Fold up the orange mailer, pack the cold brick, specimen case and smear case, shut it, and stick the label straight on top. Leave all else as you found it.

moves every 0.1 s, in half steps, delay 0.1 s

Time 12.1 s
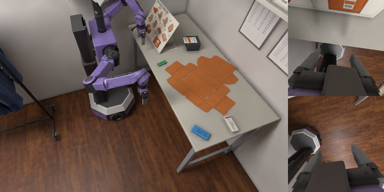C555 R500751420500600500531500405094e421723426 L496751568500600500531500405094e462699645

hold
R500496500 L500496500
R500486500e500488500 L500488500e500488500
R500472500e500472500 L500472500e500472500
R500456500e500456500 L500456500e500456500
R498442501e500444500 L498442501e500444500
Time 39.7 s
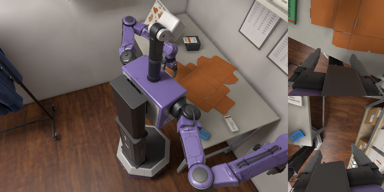C555 R634711304500600500562500422094e557684282 L549752475505600494567492426094e476681522

hold
hold
R504504505502500501500
R513512517504500501500
R526526536508500503500
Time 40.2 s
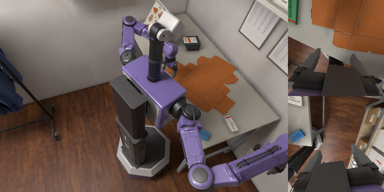C555 R634711304500600500562500422094e557684282 L549752475505600494567492426094e477681522

R541540560514500505500
R553554586517500507500e574526504
R563564613518498509500e596536511
R569570640519498511500e610538519
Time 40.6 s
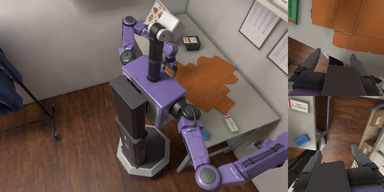C555 R640718314497600507562508422094e564686282 L549752475505600494567492426094e477681522

R568574664519498511500e624536531
R562576687518498513500e633532545
R554574703513496512500e638528562
R540570716509496512500
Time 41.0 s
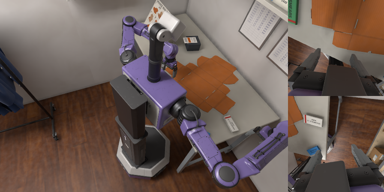C555 R651730339489598517562520424094e583691286 L549752475505600495567492426094e476681522

R528566719503496510500
R515560717499496504500e626500605
R502556707494494501500e613486613 Le500492500
R493550693492494494500e596474615
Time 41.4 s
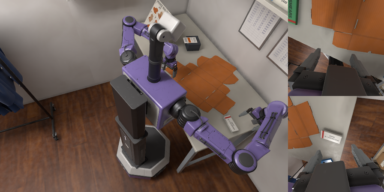C555 R656741378483597517563524426094e610693305 L549752475505600495567492426094e477681522

R488544672490496490500e582468618
R486538651488498486500e566462613
R484534627489498487500e550464601
R486528604491498486500e537464592
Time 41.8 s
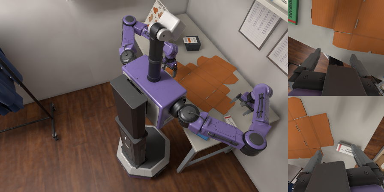C555 R654748401486598511565517426094e620690319 L549752475505600495567492426094e477680522

R488522581492496487500e526470576
R491516560494498488500e516474556
R495510541497498490500
hold
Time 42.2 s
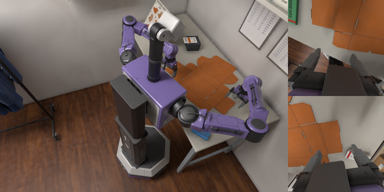C555 R652751414493600506567509426094e626684333 L549752475505600495567492426094e477680522

hold
hold
hold
L513506537500500500492
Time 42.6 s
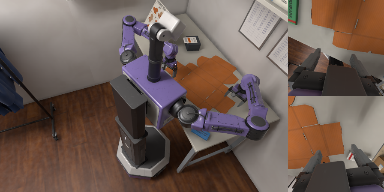C555 R652752416495600506567508427094e626683335 L549752475505600494567492426094e477680522

L524510575500500500485e483520503
L537516609
L540516618500500500493
L540518621500500500500
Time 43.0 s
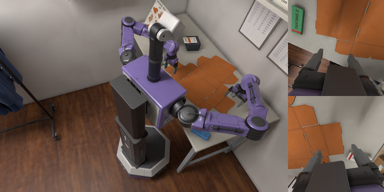C555 R652752416495600506567508427094e626683335 L553753486505600494567492426072e475682522

R500500500 L540516621500500500492
L540516621e513512502
L539514616e518514503
L530510584
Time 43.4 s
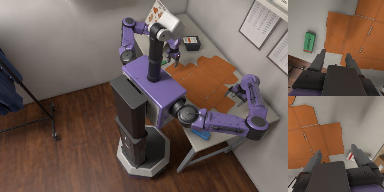C555 R652752416495600506567508427094e626683335 L560756506505600493567492427064e475684523

hold
hold
hold
hold
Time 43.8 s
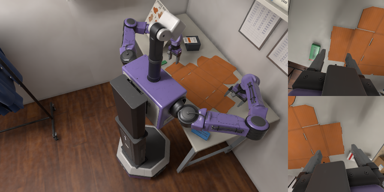C555 R652752416495600506567508427094e626683335 L562757514505600494567492426064e478686523

L499500502
R500512500500500500490 L499514502
R500534500 L502536501
R500556500500500500489 L503558500
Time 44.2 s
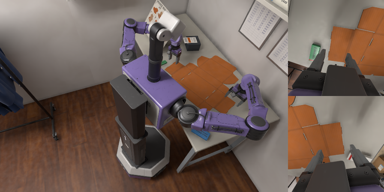C555 R652753416495600506567508427084e626684335 L562759514505600494567492426064e478686523

R502568501 L504572498
R502572501500500500490 L503564500
R501572498 L500542500
R501566498e504526508 L500524500
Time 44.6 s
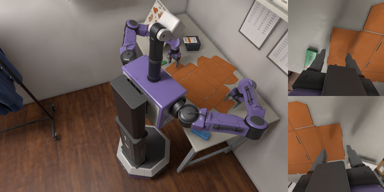C555 R652763416494600506567508426065e627686337 L563768514505600494567492426064e480689523

R500554497e504524508 L500520500
R500538500e502518504 L498520499
L500516500
hold
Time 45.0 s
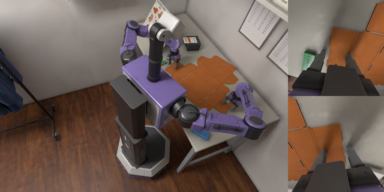C555 R652772416494600506567508426065e628690338 L563772514505600494567492427064e481690523

hold
R497502500
R495502504 L501504498
R491502508 L505504494
R489502512 L509502492
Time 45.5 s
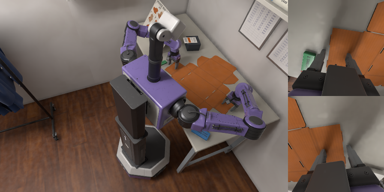C555 R652772416495600506567507427065e628690338 L563772514505600494567493426064e481690523

R487502515 L512502487
R487502515 L513502485e507508500
L511502488
hold
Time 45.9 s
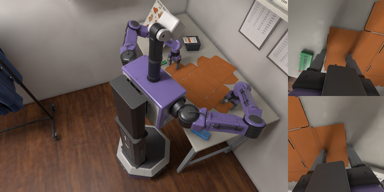C555 R650772418495600505567507426065e628690340 L564772512505600495568493427064e483690523

R494498505502500501500 L504498495
R496492505 L504494495
R495484506500500500500 L506486495500500500500
R495478506495500496500 L505478494503500502500
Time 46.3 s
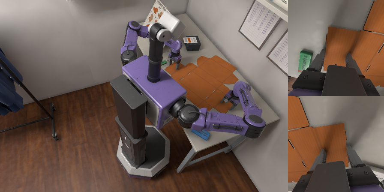C555 R650771418495600505567507426066e628690340 L565772512504600495567493426065e483691523

R491474508488500489500 L507472490512500511500
R488472509480500480500 L508470489521500518500
R488472513472500474500 L512470487530502527500
R487472515466500468500e502462571 L516472485535502530500
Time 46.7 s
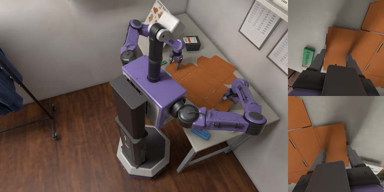C555 R649767419505600495567493426066e628685344 L565767511495600505567507426065e489686522

R484474518463500466500e500464582 L517474483536500532500
R483476520463500466500e495466591 L520476480538500533500
R481478523463498466500e489466599 L521478478538500533500
R479480525463498466500e484470607 L522480477537502534500
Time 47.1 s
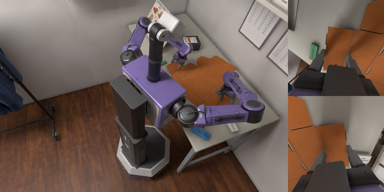C555 R648763420522595476563468429066e628681354 L567763509478595523564532430065e502680519

R479484525463498466500 L523484475537502534500e612480436
R481486523466500468500 L522486477535502530500
R491476513485500487500 L514476488515502513500
R504464508508498506500 L509464502493502492500
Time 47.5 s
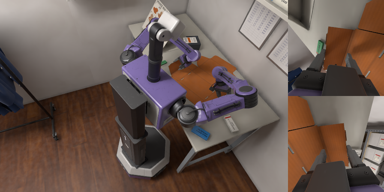C555 R645760424539582457555443439065e625676371 L569760506461582542555557439065e520676509

R528466530532498528500 L532466524468500469500
R548476560546498541500e520532445 L564476542455500457500e428532554
R559498593553500549500e519558474 L597498551447500451500e446562547
R564516612557500551500e516572499 L617518553445500450500e469574532
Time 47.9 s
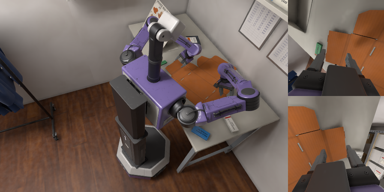C555 R648755429527592471562461432065e626675368 L575756509474592528562539432064e515675512

R556538620555500550500e508580526 L624538544445500450500e493584517
R539550616553500546500 L619550530449500451500
R523542584539500531500 L585542515464500464500
R510526547
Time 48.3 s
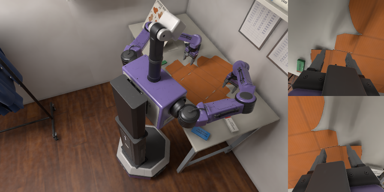C555 R657761447499600499567500426065e627687370 L594761516499600499567500426064e512687516

L519510501
R499502504504500501500
hold
hold
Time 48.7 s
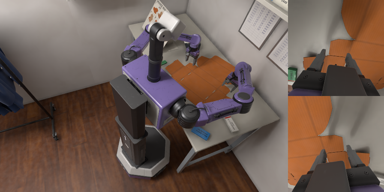C555 R658763451495600506567508426065e627691373 L598763516505600494567492426064e513692515

hold
hold
R498526499 L500526497
R498548499 L500548497
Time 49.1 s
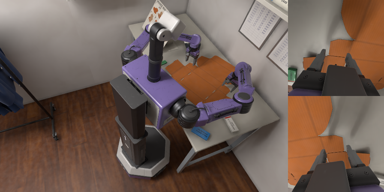C555 R658763451495600506567508426065e627691373 L598763517505600494567492426064e513692515

R498558499 L500558497
R499546502 L504546498
R496524505 L506526495
R491510508 L507510490
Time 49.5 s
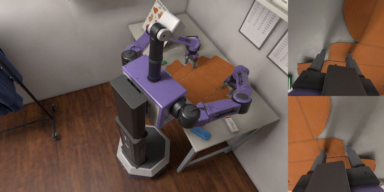C555 R658771451495600506567508426065e627694374 L599772516505600494567492426064e515695515

R489502512 L509502487
R489502512 L511502485498500499500
R493502510
R495500506
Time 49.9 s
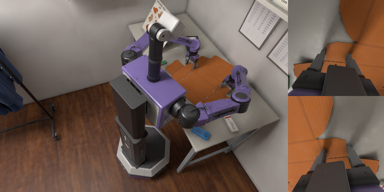C555 R656772453495600506567508426065e626695376 L600772515505600495567493426064e516695514

R496498505 L505498494
R496492505 L505494494
R496484505497500498500e499496502 L508486493502500501500e504496495
R494476505492500494500 L508478493505500506500e513492492
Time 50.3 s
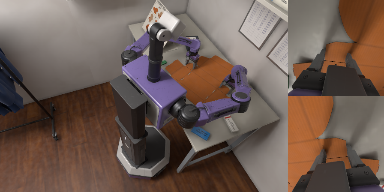C555 R656771453496600505567507426065e626694376 L600772515505600495567493426065e516695514

R490472507483500485500 L507470490517500515500e533482479
R487470511475500477500 L509468487525500523500e553476465
R485468517467500471500 L515466483533500529500
R483468520465500467500 L517468480535500533500
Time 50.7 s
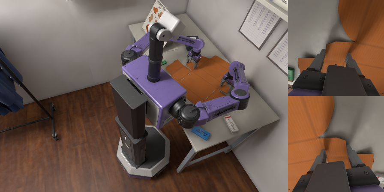C555 R656767453505600495567493426066e625692379 L600768514495600505567507426065e520693512

R481470523463498466500 L521470478538502533500
R482474521466498468500 L518472479535502530500
R493468510485498487500 L509466492517502515500
R512464491507500508500e515486469 L492462511493500492500e469480525
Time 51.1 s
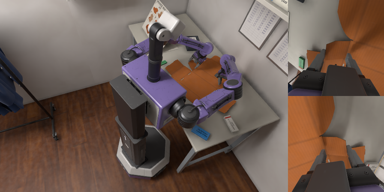C555 R653762456523594475563466430065e619687391 L603762511477594525563534430064e533689500

R538464461535500530500 L465464541465500470500e399480590
R556474437551500545466 L444474563450500453466e345496620
R558504434560500554500 L440504565440500446500e328528612
R550534442561500555460 L447534555440500443460e343556589
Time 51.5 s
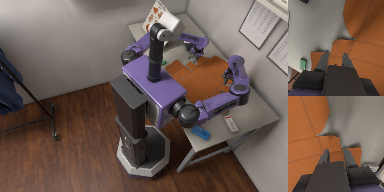C555 R659757450508599491567488427031e624686382 L598758517491599509567512426030e524686509

R537564460553500549470 L463564540447500451470e378570555
R526578475543500539500 L477576528457500461500e413572531
R513568489528500526500 L491564513472500474500e453554513
R500546500518500516500 L500544503483498483500
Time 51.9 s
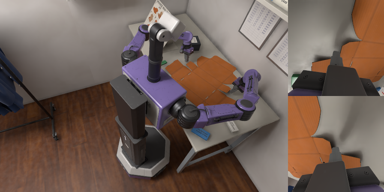C555 R664767444482597519565526429000e629696365 L592767523517597480565474428000e502695520

R487522515515500511500 L512522487487498488500
R475504524515500511500 L522506474487500488500
R474486528513500512500 L526486472487500488500
R475466527512500511500 L526468472488500489500
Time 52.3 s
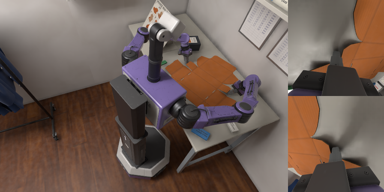C555 R662771446475593527563537431000e629701364 L594771521524593473563463431000e500700521

R472450532 L527450470
R463440540 L534440460
R457444548502500501500 L543442452e528482493
R453450550 L548448448498500499500
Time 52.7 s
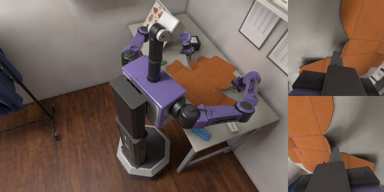C555 R658763451472591531561542433000e629699364 L598763517528591469561458433000e501699520

R447464555 L553464442
R445480559 L554482440
R445500561 L555500439
R446516560e489512539 L554516440
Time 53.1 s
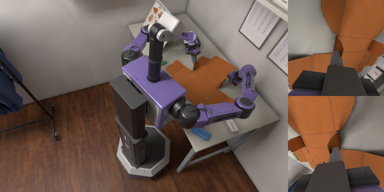C555 R650758460472591531561542433000e628695368 L606758508528591468561458433000e507696518

R450528555 L550528445e548516475
R456536547 L544536450
R464542538 L534542460
R473542530 L525542469
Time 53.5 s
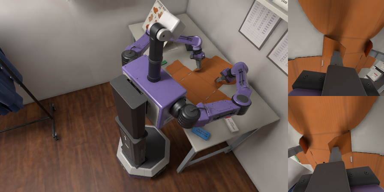C555 R642762468472591531561542433000e627697374 L614762499528591468561458433000e515698515

R483542520 L517542480
R488536513 L509538487
R494526505 L506526495
R497510500 L501510498
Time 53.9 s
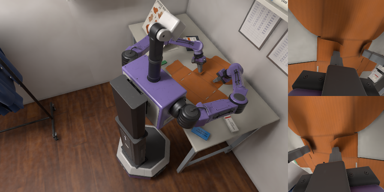C555 R639768472472591531561542433000e625700378 L617768496528590468561457433000e519701512

R505482494 L494482505
R515456483 L485456517e482482514
R534436463 L467436538e459474525
R551432443e515470449 L449432557e442470532
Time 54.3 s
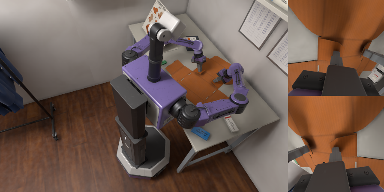C555 R640765471472591531561542433000e626699377 L616766497528590468561457433000e519700512

R568444424e515476442 L430446575e428476537
R568466414498500499512e513488438 L419466577502500501512e421482536
R533486400492500494500e514484416 L405486542507500508500e416484533
R486498391485500489515e510472395 L390498498513500512513e413478531
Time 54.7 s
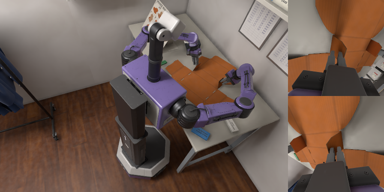C555 R650757459472591532561542433012e628695369 L605757508529591469561458433012e508696518

R442508383480500483500e507470386 L377506455519502519500e413470523
R420510382479500482513e498470387 L374508432520502520513e423468518
R410514387479500482500e493476398 L378514420520502520500e435472512
R405518393479500485513e489482407 L383518416519500519513e442478507
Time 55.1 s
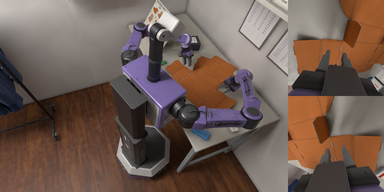C555 R643758441481595523564530429038e629691352 L587758502521595478564470429037e494692522

R401520398481500486500 L388522413517500517500e455482504
R398522398481500486513 L389520411517500517514e463484503
R397520400482498484500 L390520407517500517500e477486501
R401520405482498487500 L393518412515500516500e483488500
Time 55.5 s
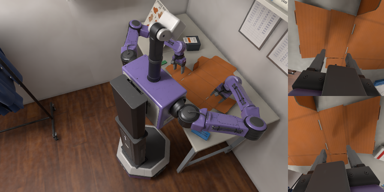C555 R627761424490599513566516427064e627689337 L569761488512599488566483427064e486689523

R428514432487498491500 L423514436511500513500
R460508460
hold
hold
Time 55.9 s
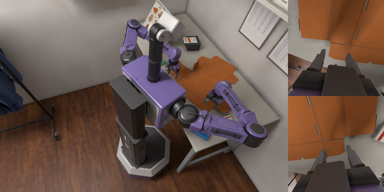C555 R616763414495600507567508426064e625689329 L557763479506600494567491426064e484687523

L498502499
hold
R498514499 L500514497
R500540497 L501538496
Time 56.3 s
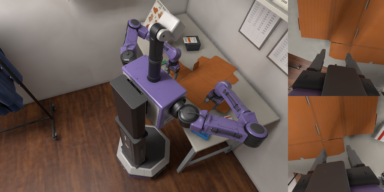C555 R616763413495600506567508426064e625689329 L557763479506600494567492426064e484687523

R500556497 L502554494
R501552498 L502552494
R497534500 L504536495
R494516505 L506516492
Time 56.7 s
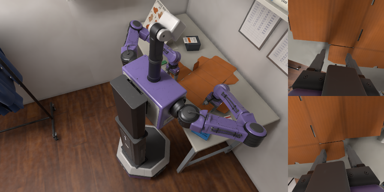C555 R616771413494600506567508426064e625690330 L557771478505600494567492426064e486690523

R488506509 L507506490
R488502513 L509502487500500500500e516504499
R489502512 L511502488e513506499
hold
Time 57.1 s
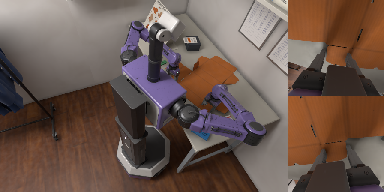C555 R615772415495600505567507426064e626690332 L558772476505600495567493426065e489690523

L506502495
R496502505
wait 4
R496498505 L506498495
R496492505502500501500 L506492495
